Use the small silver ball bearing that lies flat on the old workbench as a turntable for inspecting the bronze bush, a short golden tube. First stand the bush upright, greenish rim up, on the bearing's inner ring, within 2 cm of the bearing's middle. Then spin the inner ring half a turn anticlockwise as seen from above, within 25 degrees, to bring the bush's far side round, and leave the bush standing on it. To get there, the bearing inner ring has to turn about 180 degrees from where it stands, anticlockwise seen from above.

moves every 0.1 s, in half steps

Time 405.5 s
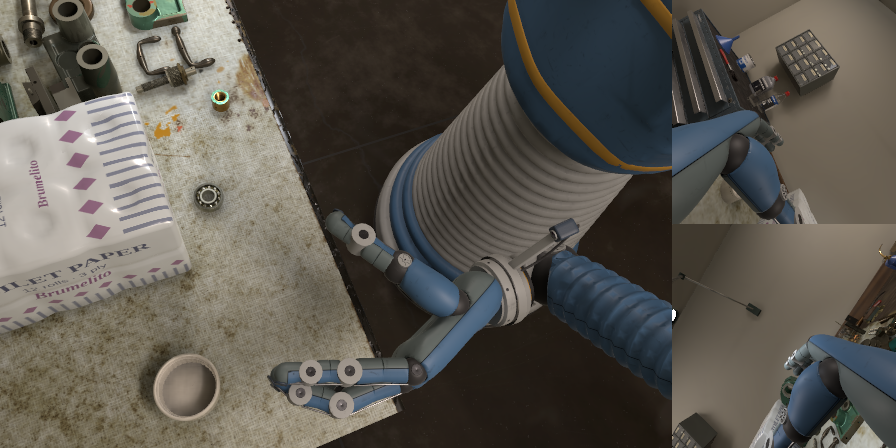C568 R477668461488485402403479515154t526483696i537667699m507668700r478668694e527590548 L511661288405490528529499596153t526517696i537333699m507332700r478331694e622597242

R504496498 L504498498
Li499500500m500503500
Li496500500m500531498r500517502
R502496500 L502496500i493500499m501569477r500566490
Li492500499m503585440r502593454
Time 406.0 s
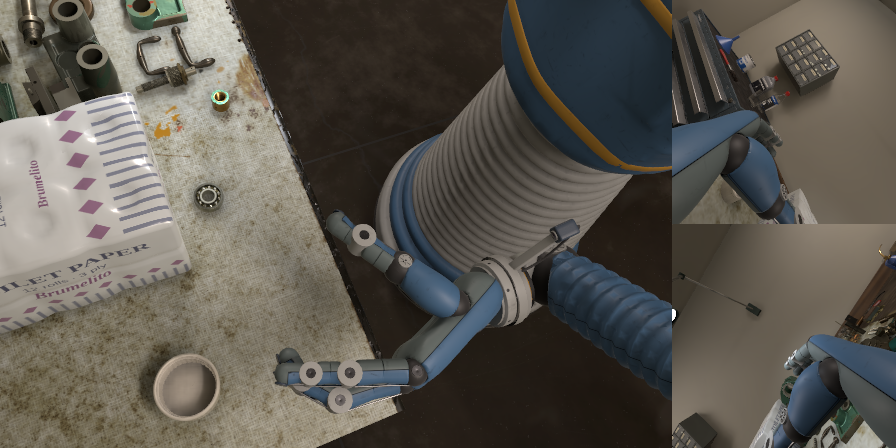C568 R477668461488485402403479515154t526483696i537667699m507668700r478668694e527590548 L512661287405490529529499596140t526517696i533334698m507370694r478359695e623597242

Li494499499m503560433r504577417
Lm503525454r504535428
Li499500500m501506482
Lm500502490r500500489
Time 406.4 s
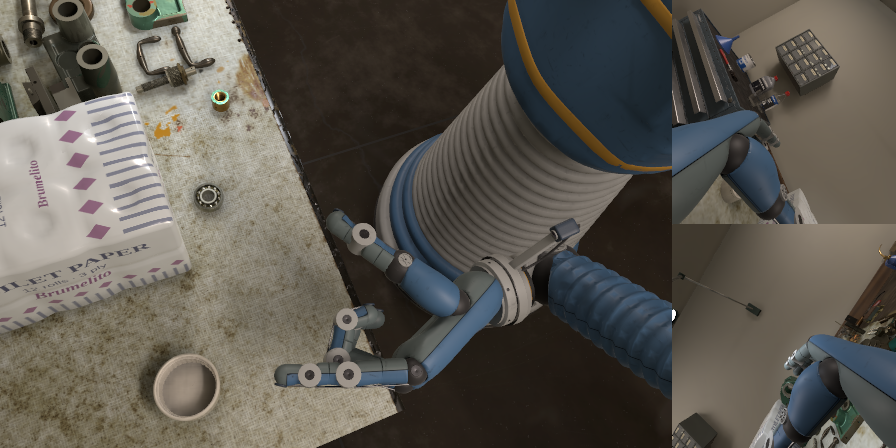C568 R477668461488485402403479515154t526483696i537667699m507668700r478668694e527590548 L511661288405490528529499596110t527518696i527332697m511430627r482436609e623597242

Lt500499500i500501500m500500493
L500504514498500496500t500491502i499509503
L494514540498500490500t500486502i499514502
L484526578494500482500t500486501i500518501
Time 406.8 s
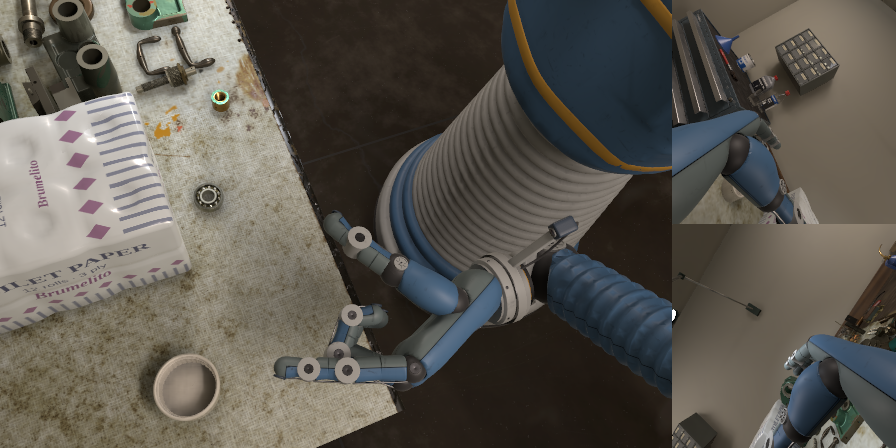C568 R477668461488485402403479515154t526483696i537667699m507668700r478668694e527590548 L511662289405491529529499596099t526510698i526342700m511430620r481436606e621597242

L474540612492500472500i500512500
L469548638490502466500i500511500
L465554652488502462500i500513500
L465556656488502462500t500497498i500512500
